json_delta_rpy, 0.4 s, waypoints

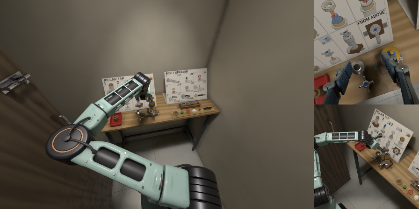R 619 94 182, 55 -2 -84, -11 -99 -5, 69. Base. Camera 2 118 672, 73 -15 -67, -20 -98 0

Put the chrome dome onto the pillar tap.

{"arm": {"position": {"x": -8.1, "y": 46.3, "z": -39.8}, "rotation": {"roll": -3.6, "pitch": -16.4, "yaw": 5.3}, "grip": 0.52}, "base": {"forward": 0.1, "left": 0.1, "turn_left": 0.0}}
